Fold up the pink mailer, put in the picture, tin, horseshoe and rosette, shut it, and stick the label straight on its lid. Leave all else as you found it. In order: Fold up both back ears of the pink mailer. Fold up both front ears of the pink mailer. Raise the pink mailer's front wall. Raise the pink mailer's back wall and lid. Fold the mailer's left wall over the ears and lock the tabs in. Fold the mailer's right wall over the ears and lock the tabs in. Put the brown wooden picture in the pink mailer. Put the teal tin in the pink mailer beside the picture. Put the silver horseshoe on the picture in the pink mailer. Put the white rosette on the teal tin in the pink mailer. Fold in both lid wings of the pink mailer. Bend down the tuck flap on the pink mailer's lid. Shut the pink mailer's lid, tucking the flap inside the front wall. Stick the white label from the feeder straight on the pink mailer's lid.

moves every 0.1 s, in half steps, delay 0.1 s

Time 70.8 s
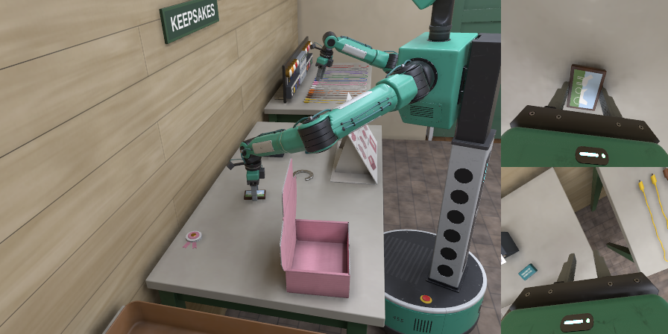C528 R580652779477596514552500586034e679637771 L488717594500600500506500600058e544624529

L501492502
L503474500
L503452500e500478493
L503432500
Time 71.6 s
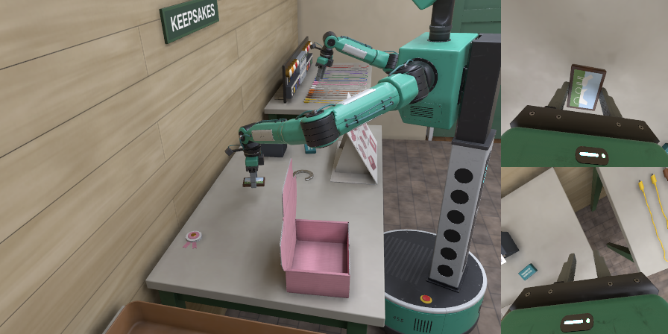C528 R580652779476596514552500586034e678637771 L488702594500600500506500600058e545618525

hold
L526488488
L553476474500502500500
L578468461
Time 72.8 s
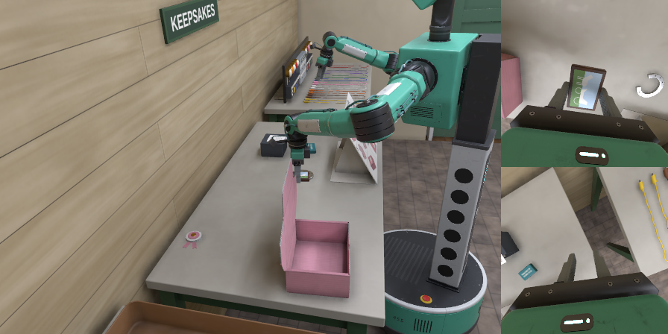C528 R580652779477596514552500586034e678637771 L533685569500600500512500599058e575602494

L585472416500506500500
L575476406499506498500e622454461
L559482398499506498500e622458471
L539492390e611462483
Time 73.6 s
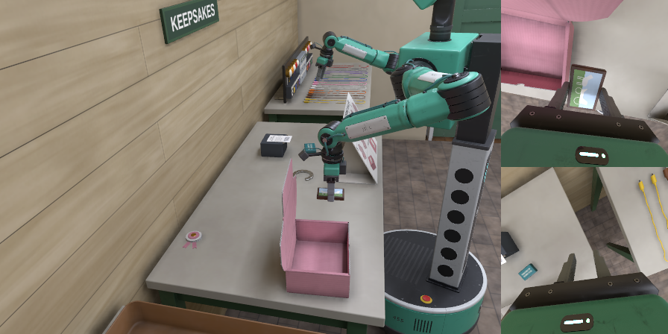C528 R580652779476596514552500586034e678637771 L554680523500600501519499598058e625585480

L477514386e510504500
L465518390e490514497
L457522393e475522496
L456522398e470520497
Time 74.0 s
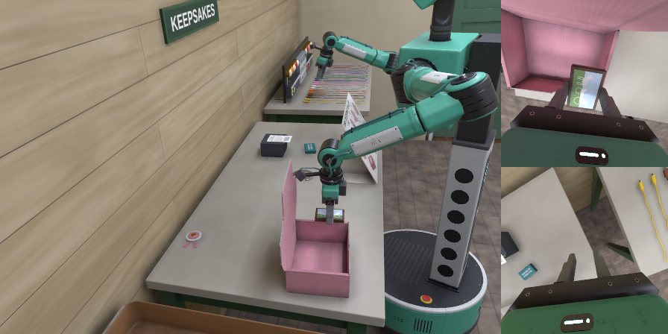C528 R580652779477596514552500586034e678637771 L548684498500600501520499598058e629585480

L459520406e466524497
L468514425e469522498
L477510445e474516499
L489504471497498500500e483506500
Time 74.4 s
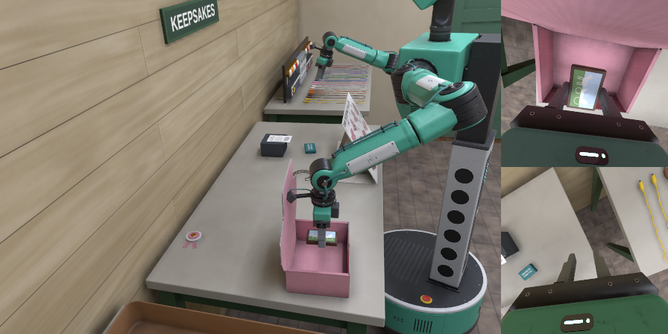C528 R580652779477596514552500586034e678637771 L539688479500600501520499598058e623590479

Le493502500
hold
hold
hold
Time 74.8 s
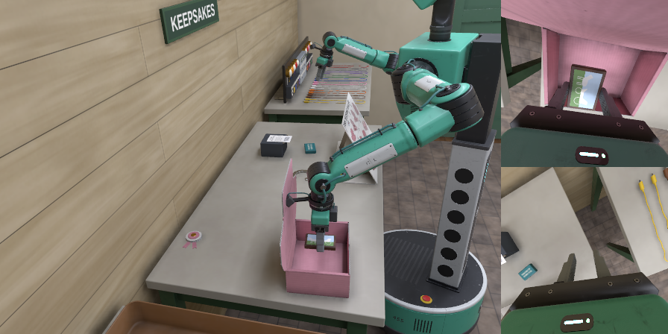C528 R580652779477596514552500586034e678637771 L538689477500600500519500598058e621591479

hold
L495518496
L491540494
L494560495
L499570498
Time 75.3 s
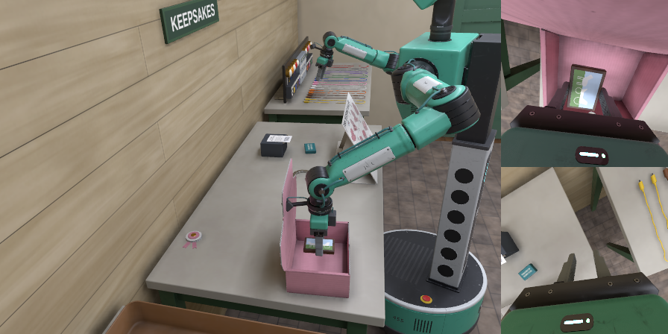C528 R580652779477596514552500586034e678637771 L537693476500600500519500598058e618593479

L501570502
L504564502e472524503
L503550500
L501538502
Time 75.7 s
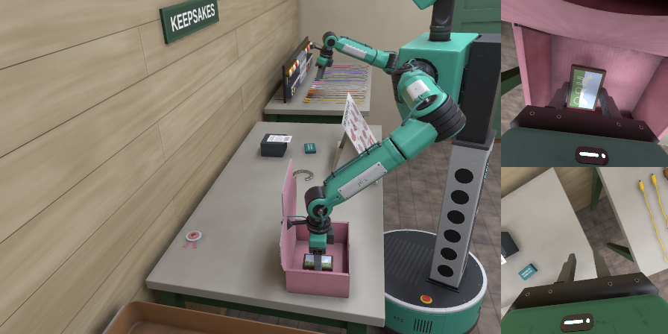C528 R580652779477596514552500586034e678637771 L537709476500600500519500598058e611598480

L503530500
L503522500
L503510500
hold
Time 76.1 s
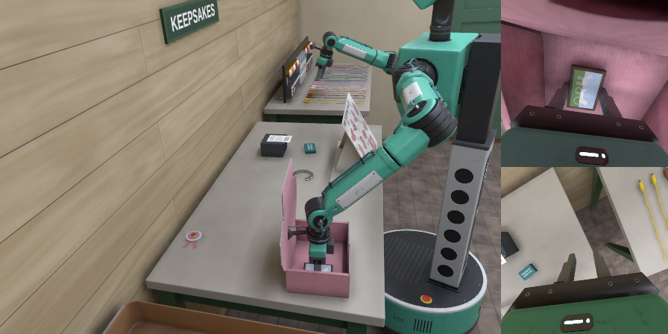C528 R580652779477596514552500586034e678637771 L536717476500600500519500598058e607601480

hold
hold
L503502500501500502515
hold
hold
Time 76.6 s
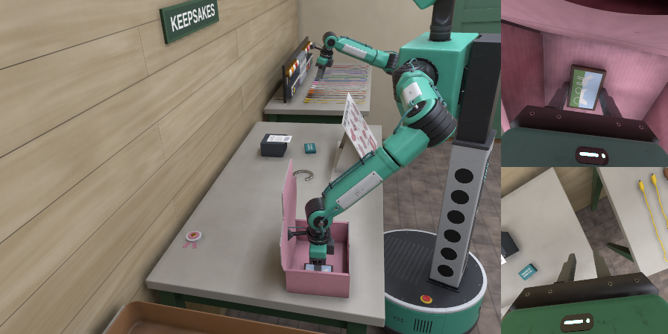C528 R580652779477596514552500586034e678637771 L536717476500600500519500598060e607601480

hold
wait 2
L502490499
L502468499
L502440499500500500500
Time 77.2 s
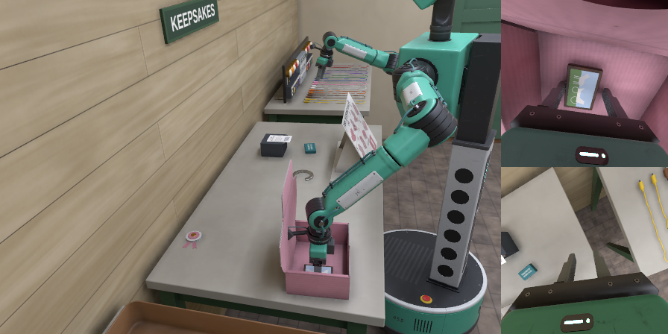C528 R580652779477596514552500586034e678637771 L536716476500600500519500598073e607601480

L504416499e538476495
L507406507e544472496
L508406514e540470498
L515420538500506500500e539474499
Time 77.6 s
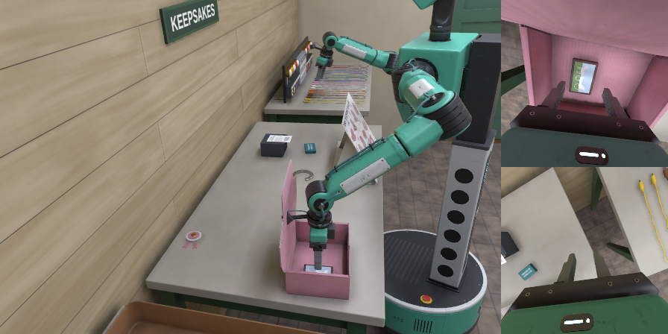C528 R580652779477596514552500586034e678637771 L537700476500600500519500598073e616595479

L527444574500514500500
L538466601500520500500
L542478613500522500500
L543484617500522500500e511486502
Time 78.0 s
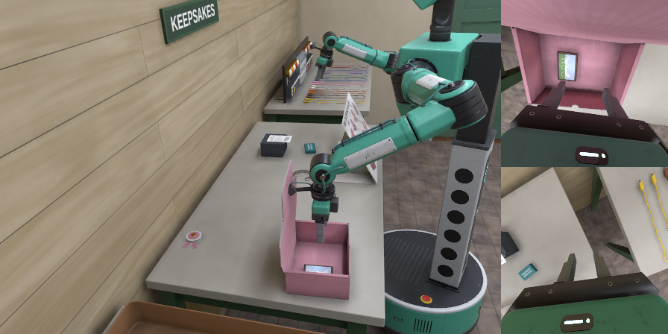C528 R580652779477596514552500586034e678637771 L542687491500600500528500596073e624589479

L543488617502522499500e503494500
L542488615502522499500e491496501
L540490617502522499500e478498501
L528494620502522499500e454508501
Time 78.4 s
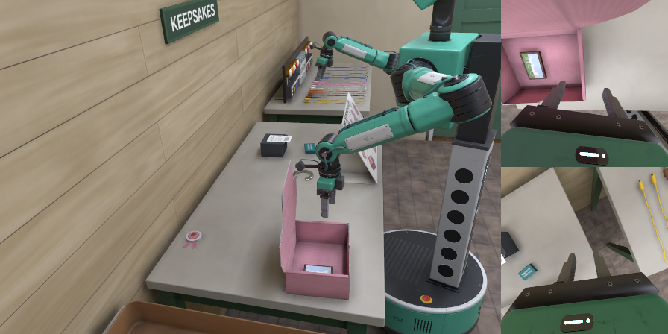C528 R580652779477596514552500586034e678637771 L551684516500600499544501590073e625586480

L512502622501524502500e425518505
L498510620501524502500e404532510
L489514621502524499500e386540516
L485516622502524499500e374550530
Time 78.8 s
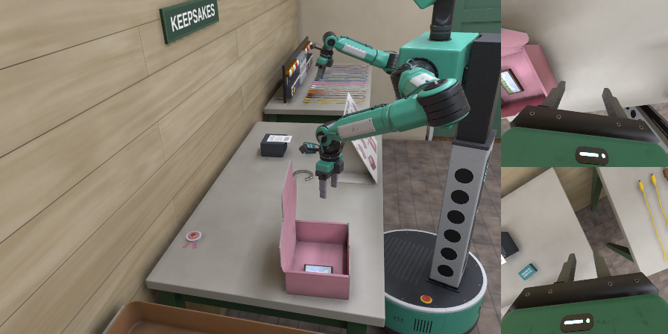C528 R580652779477596514552500586034e678637771 L554685543499600499559501581073e610589481

L485514619500524500500
L488514620500524500500
L488514623501524502500
L489514621501524502500
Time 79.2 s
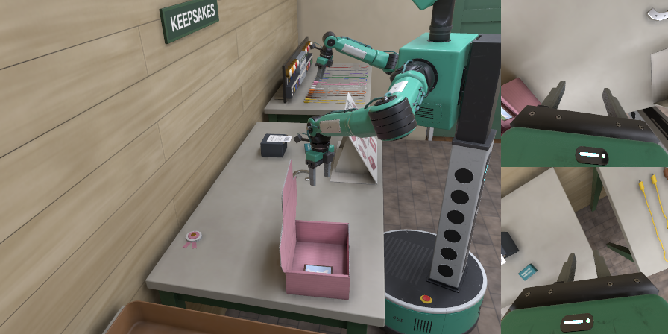C528 R580652779477596514552500586034e678637771 L550689570500600499573500568073e583600489

L492514622500524500500
L495514622500526500500
L499512622501526502500e403542608
L501512620501524502500
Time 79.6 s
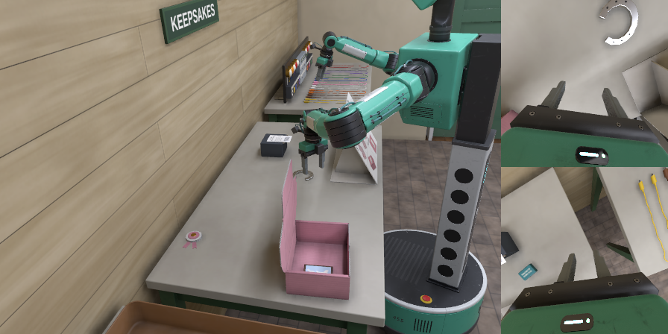C528 R580652779477596514552500586034e678637771 L548692597500600499585500553073e557612508

L500512619500524500500
L500514623502524499500
L500512623503524500500
L505510620501524502500
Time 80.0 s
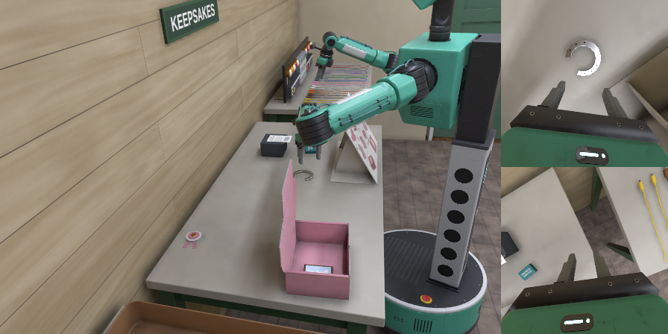C528 R580652779477596514552500586034e678637771 L547696625500600499593500536073e540621534

L512510619501522502500e464520627
L516508621500522500500
L518506620500520500500
L520508619501520502500
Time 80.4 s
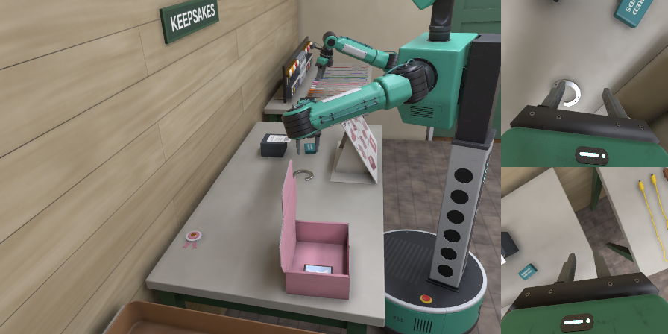C528 R580652779477596514552500586034e678637771 L549698652500600499598500519073e532626562

L520508619501520502500
L520506616501520502500
L518506610503520500500e515506613
L515504593502516499500
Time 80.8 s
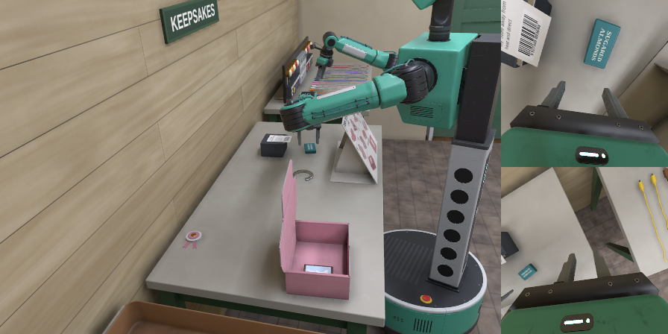C528 R580652779477596514552500586034e679637771 L553701679500600499600500504073e532630589

L513502569500512500500
L509502543501508502500
L503500515
hold
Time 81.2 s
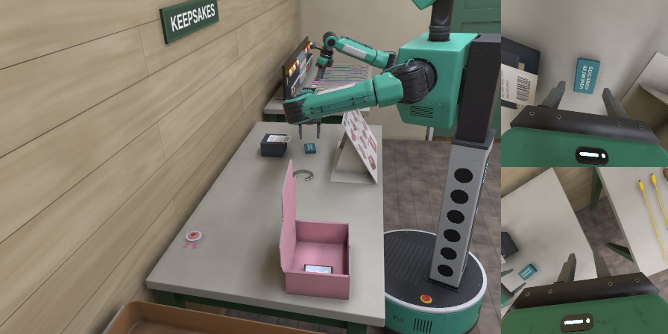C528 R580652780476596514552500586034e679637771 L556702695500600499600500494073e536631606

L499498496
hold
hold
hold
L499498496
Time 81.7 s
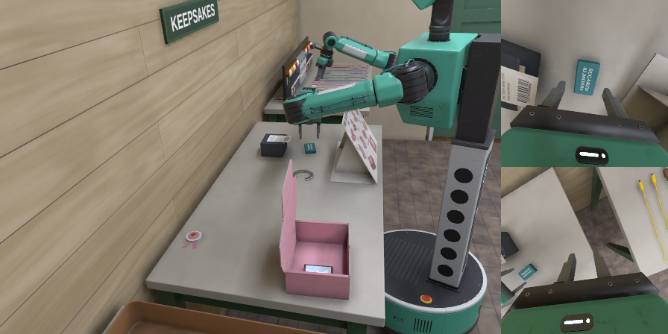C528 R580652780476596514552500586034e679637771 L556702695500600500600500494073e536631606

hold
hold
hold
L505526496500498500511
L506552495
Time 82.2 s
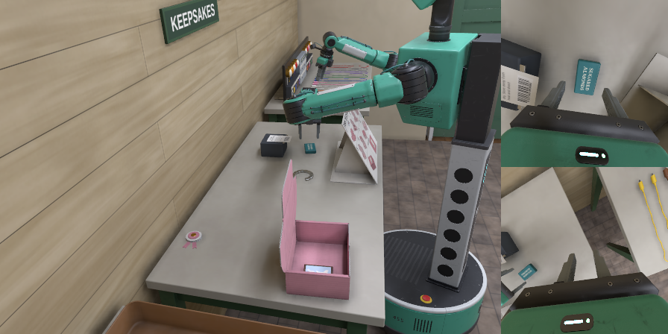C528 R580652780476596514552500586034e679637771 L556702695500600500600500494073e536631606

L506558495
L502550496
L502544496
L500536497
